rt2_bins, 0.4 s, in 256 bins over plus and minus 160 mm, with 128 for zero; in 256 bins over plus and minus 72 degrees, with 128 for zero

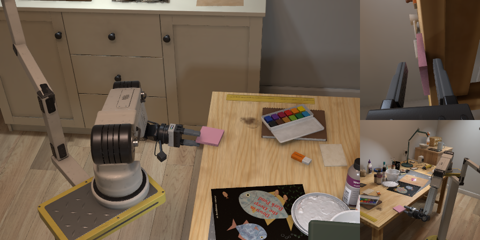R 528 253 10, 66 -75 -5, -4 4 -100, 34. Camera -288 -844 1209, 44 64 -63, 80 -60 -5

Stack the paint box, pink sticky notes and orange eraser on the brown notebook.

0 128 128 128 128 128 128 255
